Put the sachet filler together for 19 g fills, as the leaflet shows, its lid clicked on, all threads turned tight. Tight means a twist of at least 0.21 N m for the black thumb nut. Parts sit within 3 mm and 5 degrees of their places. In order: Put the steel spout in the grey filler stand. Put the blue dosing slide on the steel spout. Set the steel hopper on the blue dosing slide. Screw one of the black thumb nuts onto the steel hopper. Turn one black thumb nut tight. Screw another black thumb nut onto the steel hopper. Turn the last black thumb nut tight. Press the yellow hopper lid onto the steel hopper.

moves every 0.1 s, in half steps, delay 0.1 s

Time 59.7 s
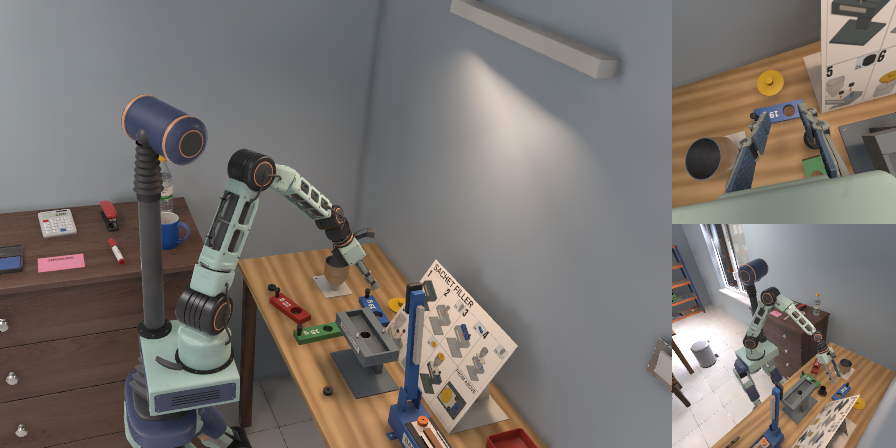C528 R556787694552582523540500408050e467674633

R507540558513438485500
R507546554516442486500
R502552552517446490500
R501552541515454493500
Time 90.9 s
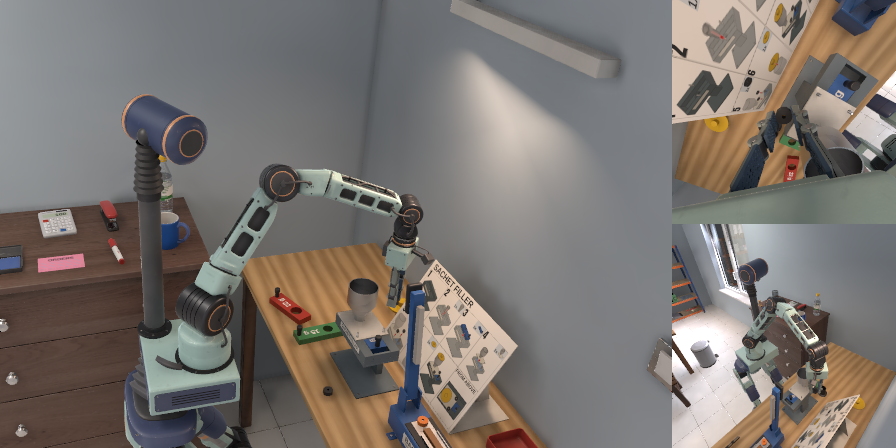C528 R568770644500600501458501409027e483681634

R469522431
R468518453498498501500
R479510479
R493504494
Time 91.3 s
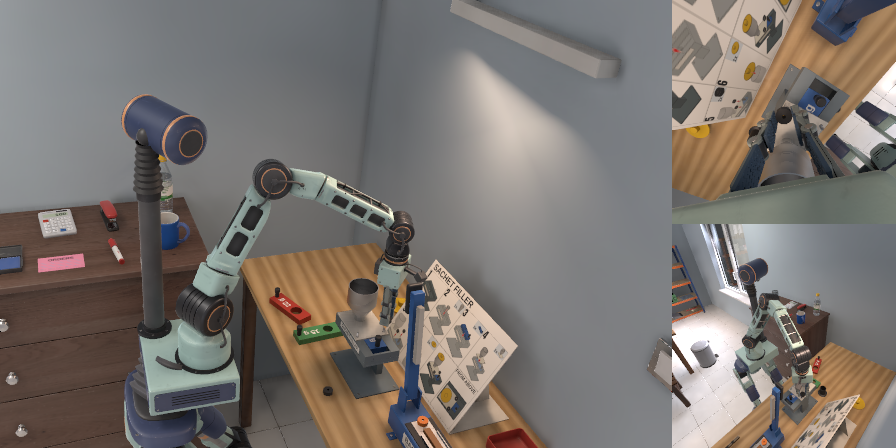C528 R562775630500600501460501408027e479676627

hold
hold
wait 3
R499500498
R501504497497500499500
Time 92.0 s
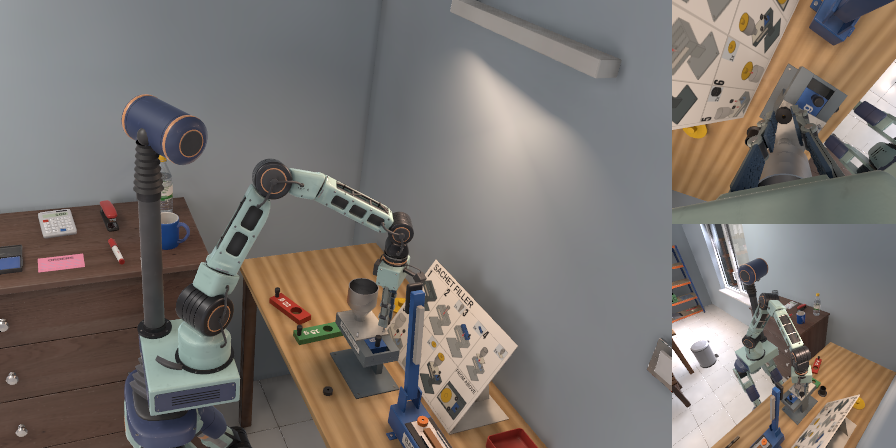C528 R562775630500600500460500408027e479676627

R500508496
R499510498
R499508498
R498508501
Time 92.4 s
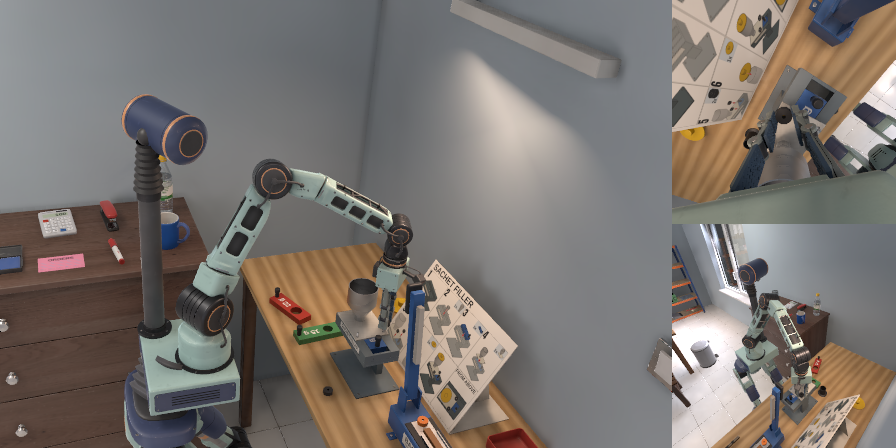C528 R562777629500600499460499408027e479676627

R498508501
R500508500
R500510500
R500510500
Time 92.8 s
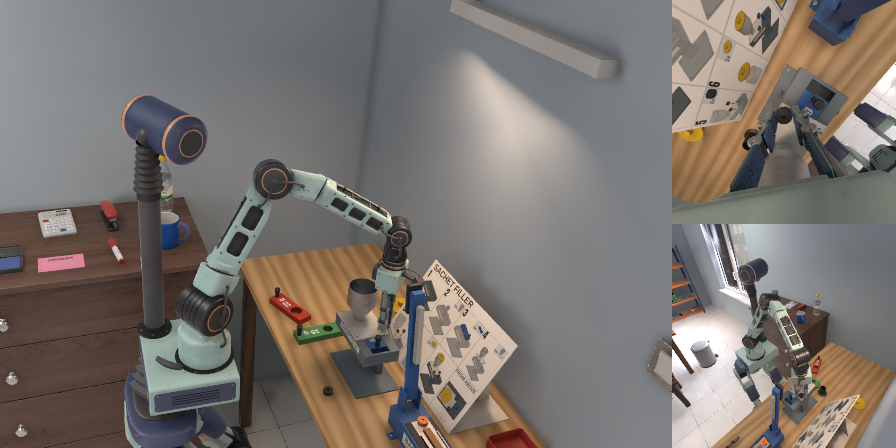C528 R561778629500600499460499408027e479676627

R500510500
R500510500
R500508500
hold
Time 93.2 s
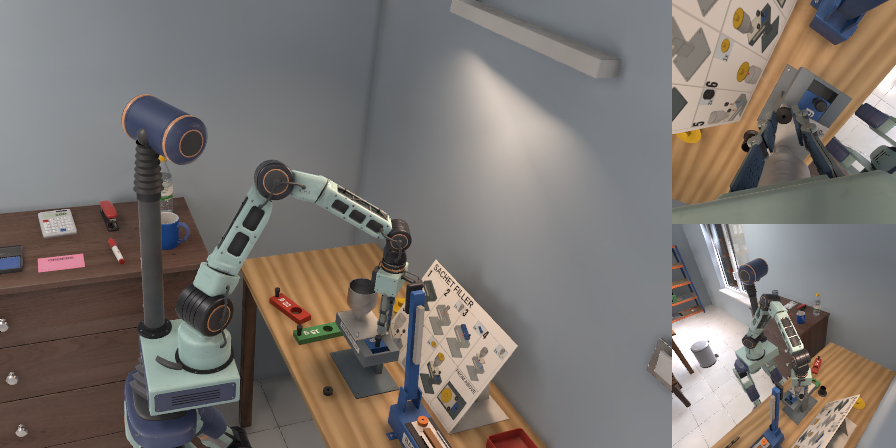C528 R561781630500600499460499408027e480677628

hold
R499504498500532500500e496506515
R499504498500564500500
R499504498500588500500
R498504496500604500500e493514534
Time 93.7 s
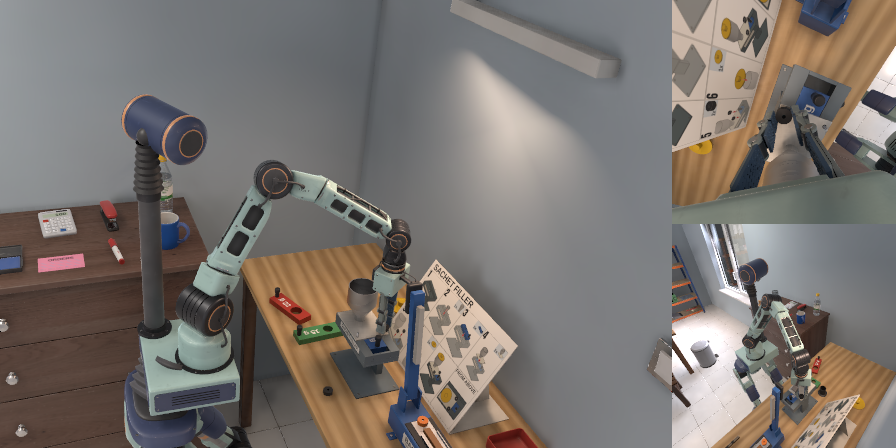C528 R561781630500600499440500420027e480678630

R497504497500612500500
R497504497500614500500
R497506497500612500500e494520540
R495506498500612500500
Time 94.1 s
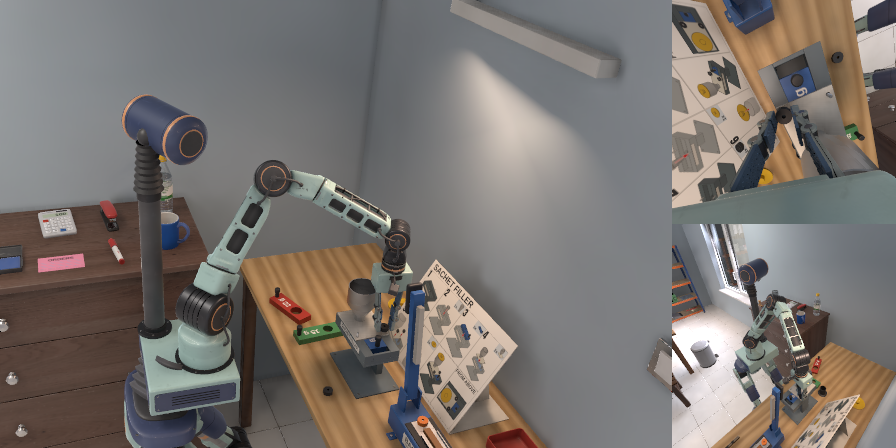C528 R562780630501600499401500488027e478680637

R495506498500614500500e494528545
R495506498500610500500
R493506499500612500500e497532546
R494506501501610502500
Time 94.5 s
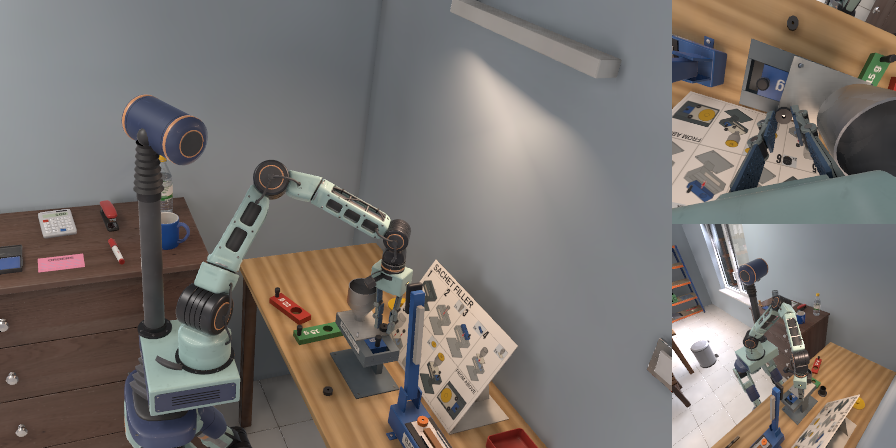C528 R562780630501600500425501566027e477686645

R494506501499614503500e502540543
R494506501501614502500
R494508501501612502500e504542538
R496508502502610504500e508544538
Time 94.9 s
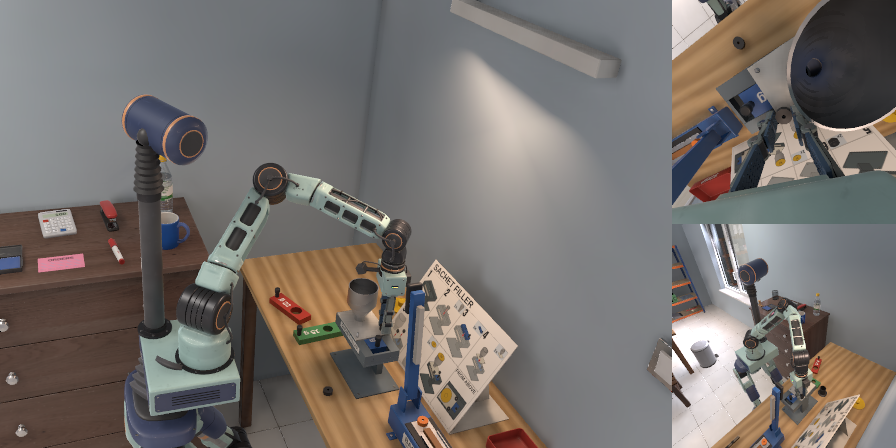C528 R562780630502600499498501600027e477693654

R496508502502612504500e509544535
R496508502501612502500e508544532
R496508502500612500500e506542528
R499508503502612499500e507542525
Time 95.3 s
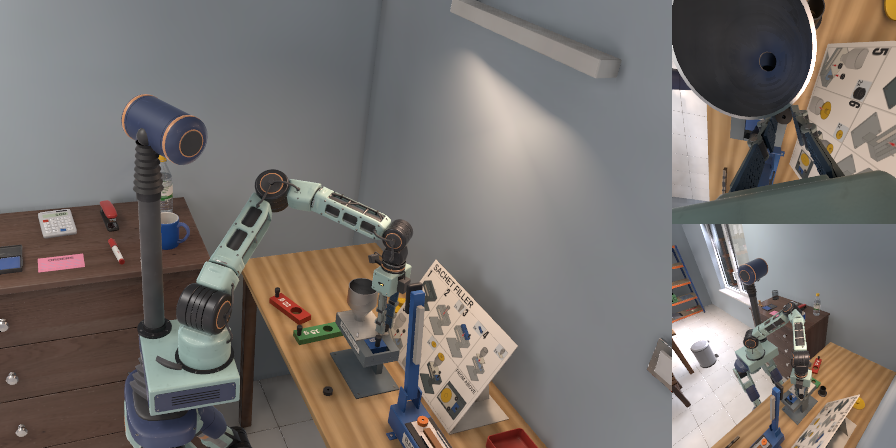C528 R562780630501600499573500569027e479702661

R499508503502614499500e509542524
R500508500502614499500e510542522
R500508500502610499500e508540518
R500508500500612500500e510540517
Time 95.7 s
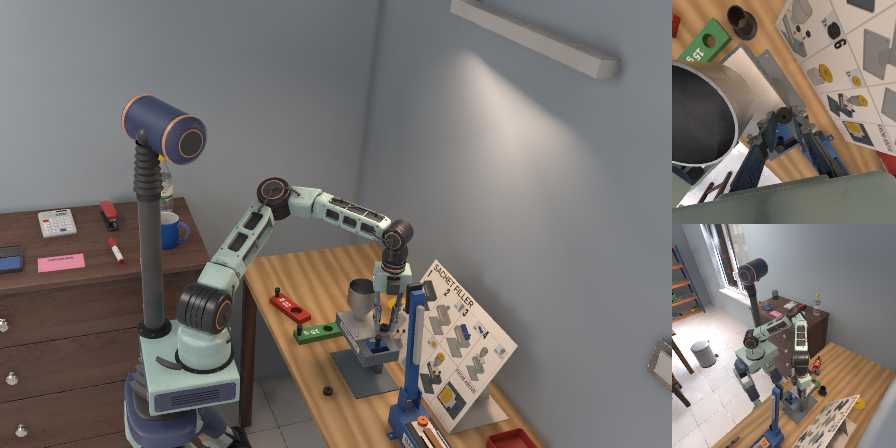C528 R561780630501600499600499492027e480710666

R502508499500614500500e509538516
R502508499500606500500e508536514
R501508497500580500500e507530510
R501508497500552500500
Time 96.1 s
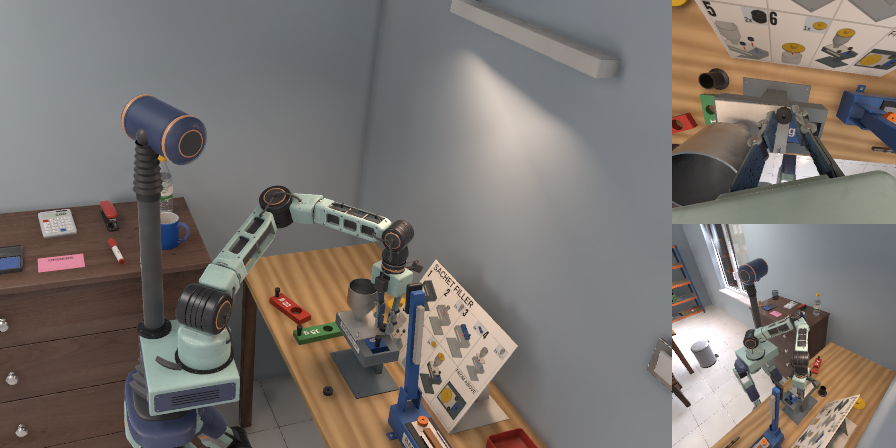C528 R561780630501600499562499421027e482718669

R501508497500542500500
R501508497500538500500
R503508497500536500500
R503508497500544500500e505520506
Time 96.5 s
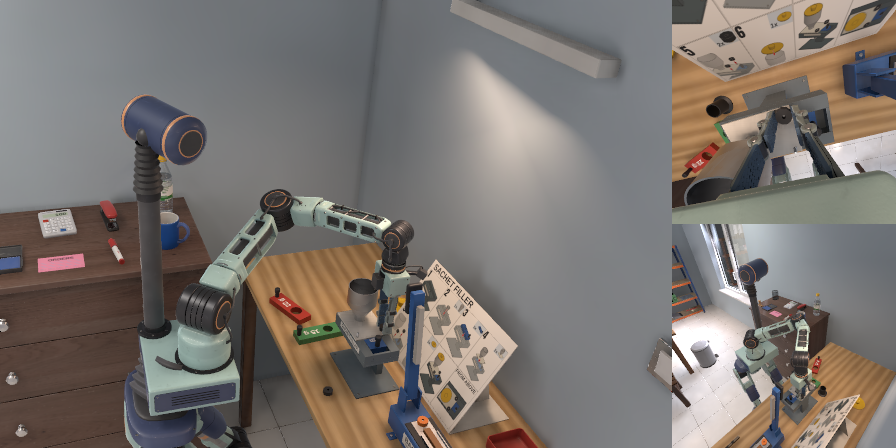C528 R561780630501600499532499405027e483720670

R502508495500570500500e508528507
R502508495500584500510e508530507
R502508495500536500507e503514503
R502508495498468501500e497494499
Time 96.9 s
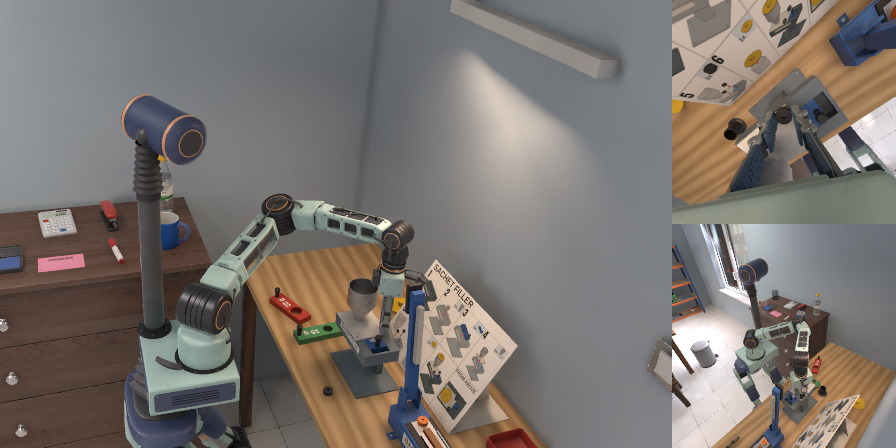C528 R561780630501600500485500401027e484724671

R498502501498422501500e492480497
R499498503500400500500
R499498503500392500500e490468492
R501498502500388500500
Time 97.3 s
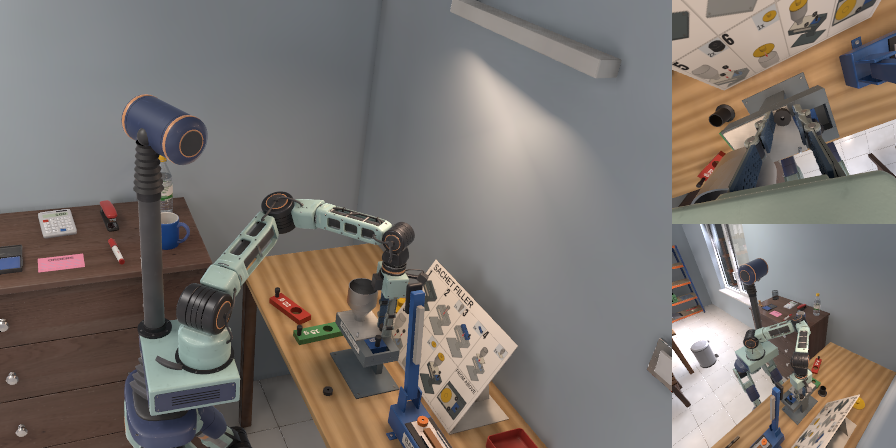C528 R562781630500600499531499405034e483721670

R499500503500388500500e490472492
R498500501500390500500
R498500501498392501500
R501500502500388500500e491464484
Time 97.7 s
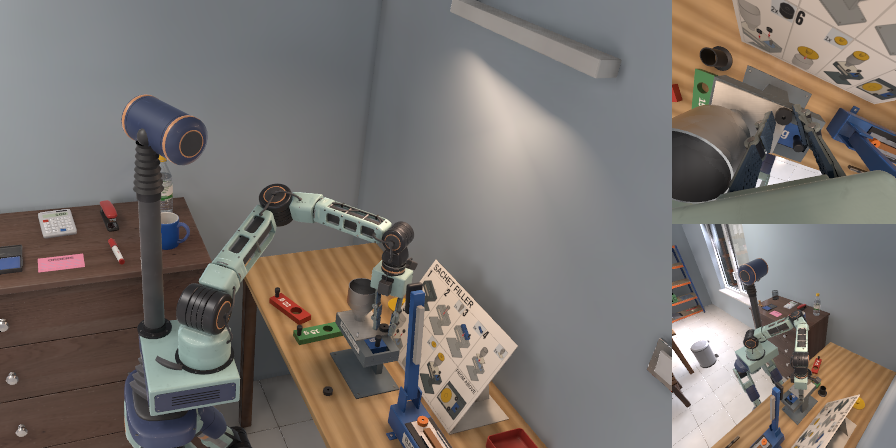C528 R561781630500600499591499459034e481714667

R500500500500390500500
R498500501500392500500e491464480
R498498501500390500500
R500500500498390501500e492464477
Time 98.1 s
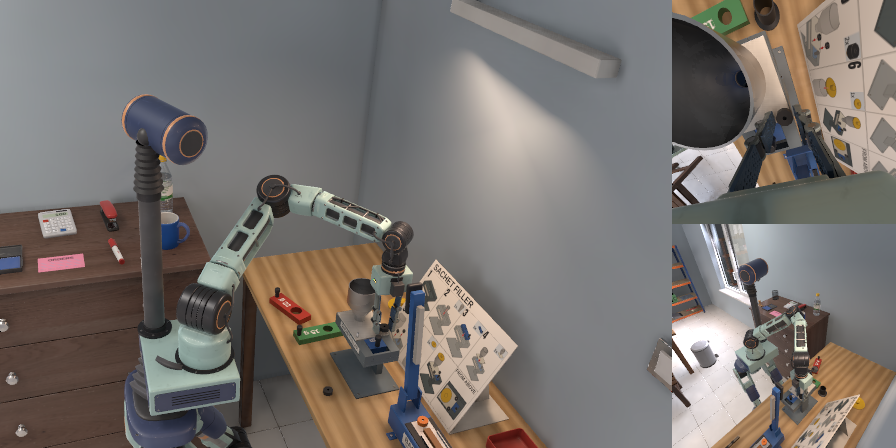C528 R561781630500600499591500541034e479705663

R499500498498388501500
R500500500500390500500e494464472
R500498500500390500500
R500498500500388500500e497464469
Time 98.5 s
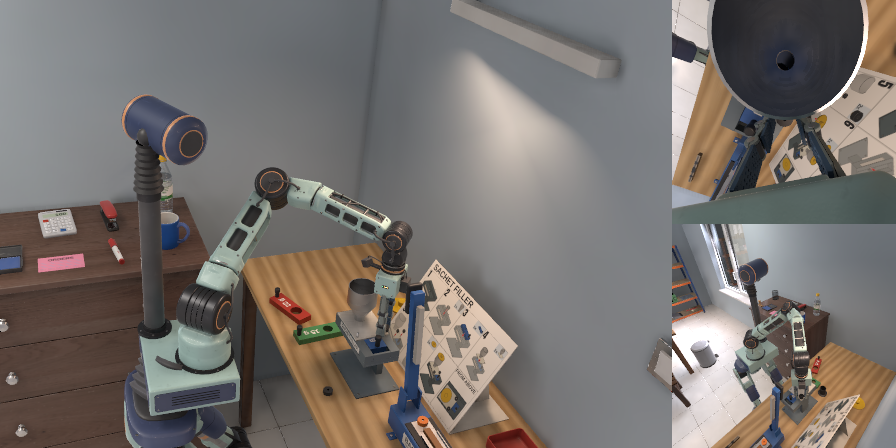C528 R561781630500600499531501595034e478697657

R500498500500390500500
R499500498498392501500
R500500500498390501500e499470465
R501498502500388500500
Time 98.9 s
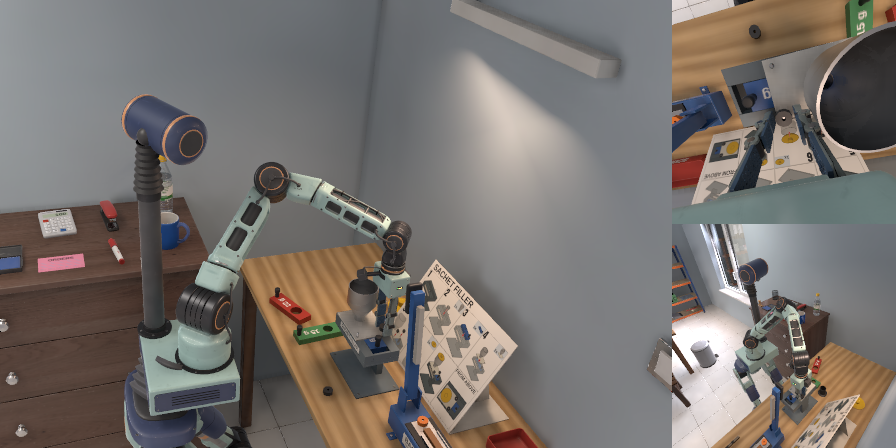C528 R561781630500600499450501587034e478689649

R500500500500392500500e501474464
R501500497500392500500
R500500500500390500500e501478464
R500498500500396500500
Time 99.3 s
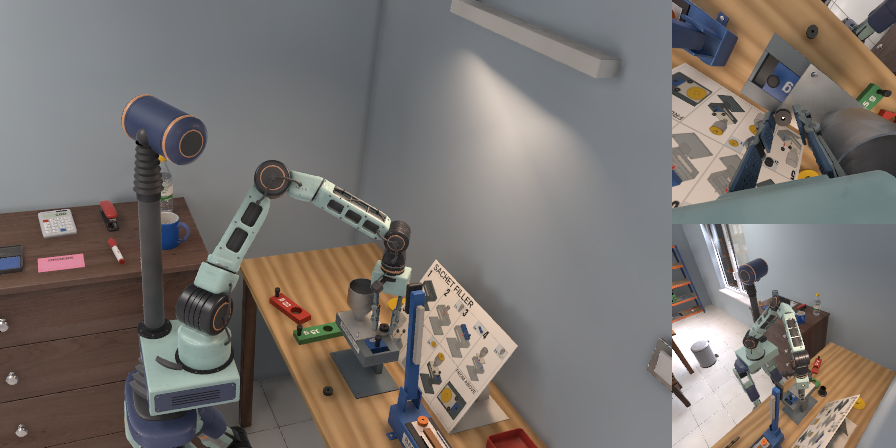C528 R561782630500600499402500521034e478683641

R501500502499436498500
R501500502499478498500
hold
hold
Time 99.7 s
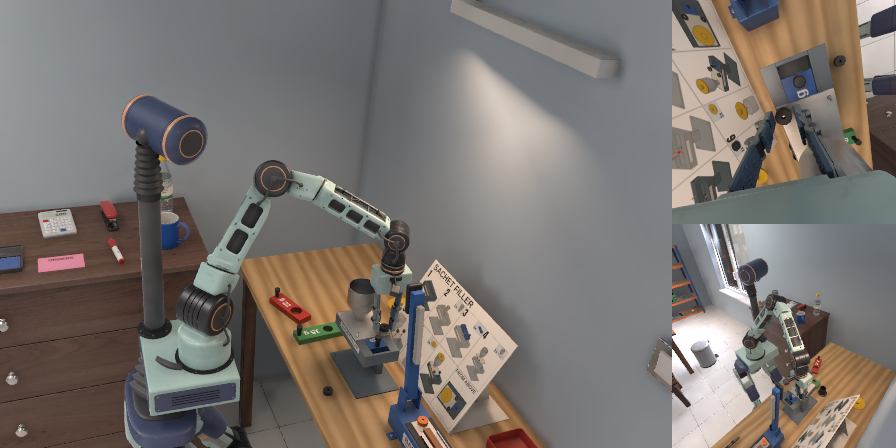C528 R561781630501600499404501471034e478680636

R501500497500528500481
R499500498500558500500e499512522
R500500500501584502500
R498500501501600502500e499524536
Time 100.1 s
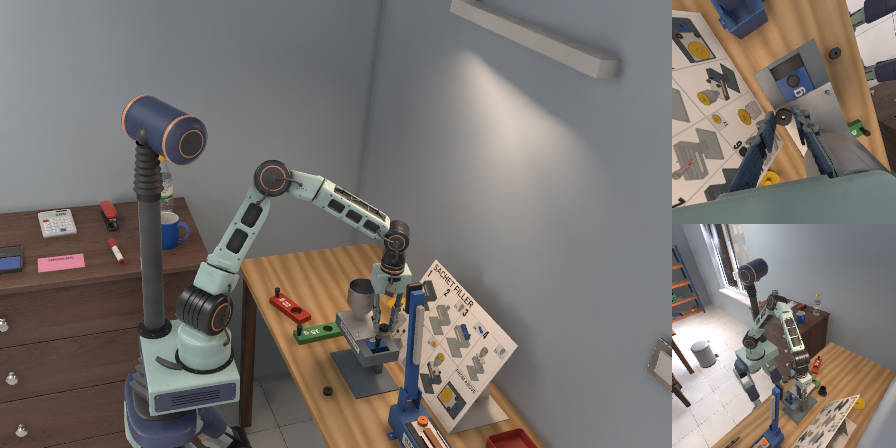C528 R561781629501600499400501492027e478681638

R498500501502608499500
R498500501500610500500e497528541
R498502501500610500500
R498502501500610500500e499534540
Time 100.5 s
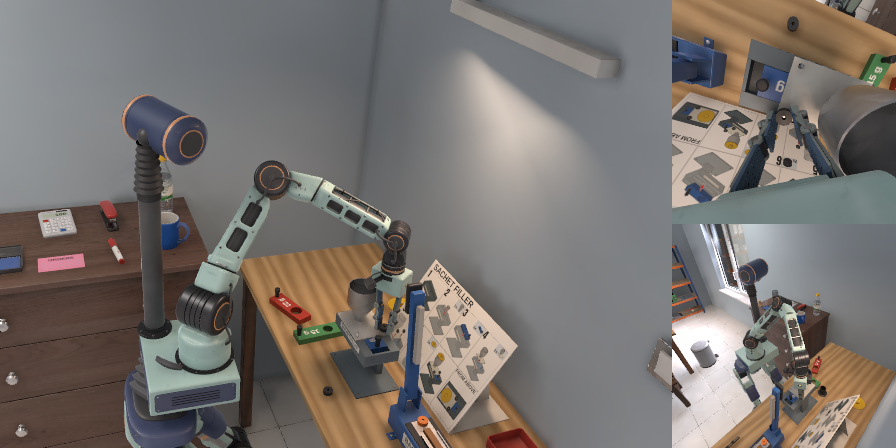C528 R561781630501600499425501566026e478687646

R497502499502610499500
R497502499502610499500e501536537
R497502499502612499500
R499502498500608500500e504538533
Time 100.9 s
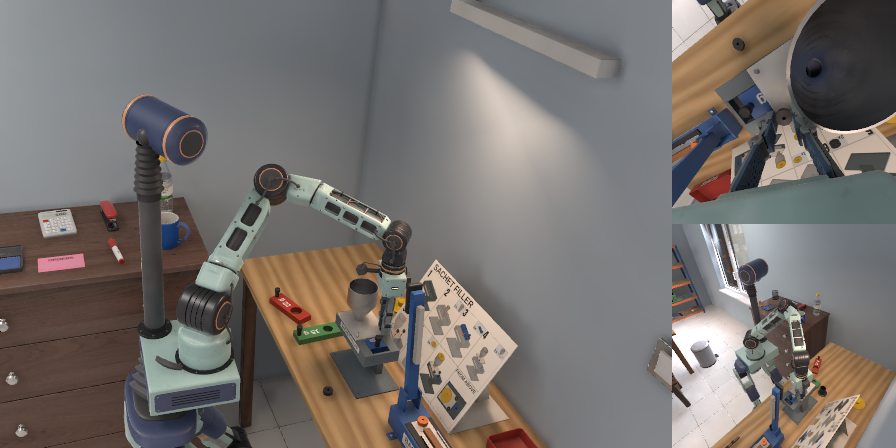C528 R561781630501600499500501600025e478694655

R499502498503610501500
R499502498502608499500e506540528
R499502498502610499500
R499502498500610500500e506538524
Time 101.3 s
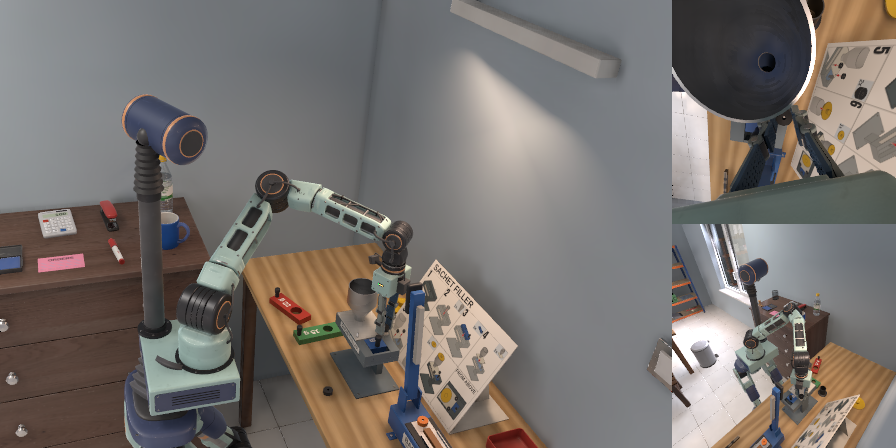C528 R561781630501600499574500568025e479703662

R498502496500612500500
R498504496502610499500e505540522
R498504496502608499500
R498504496500610500500e506536517
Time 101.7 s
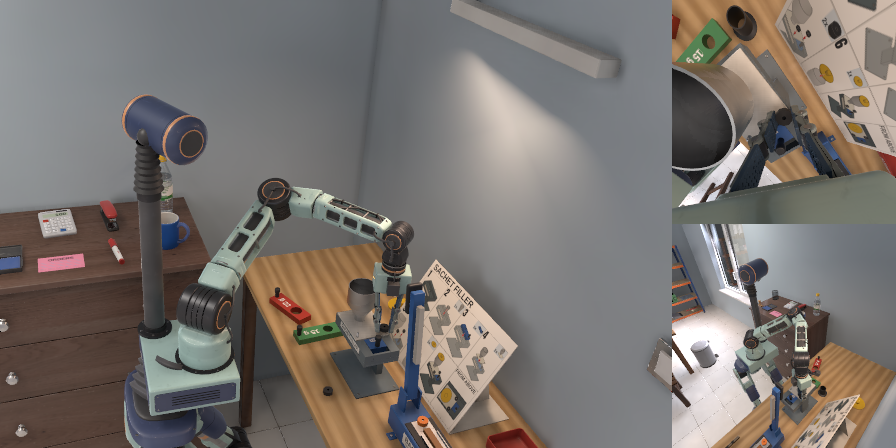C528 R562781630500600499600500491025e480711666

R498504496500612500500
R498504496500610500500e507538515
R498504496500612500500
R498504496500610500500e508536512
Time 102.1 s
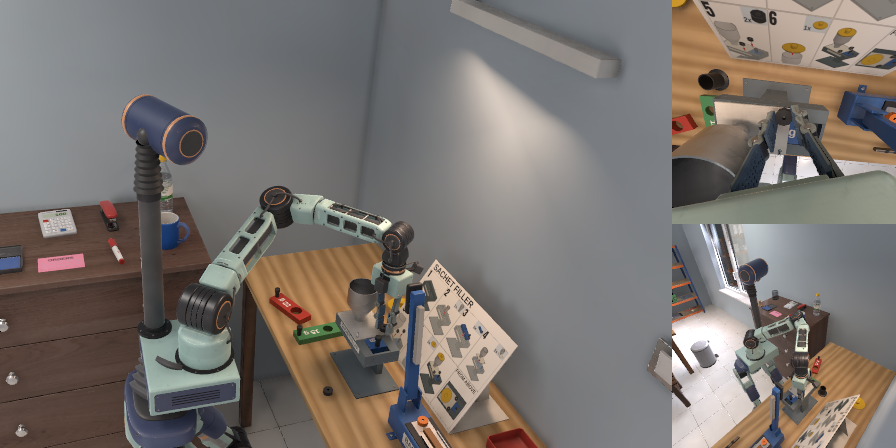C528 R562781630501600499560499420025e482718669

R498504496500610500500
R498504496500598500510e508528507
R498504496500536500508
R498502496500468500500
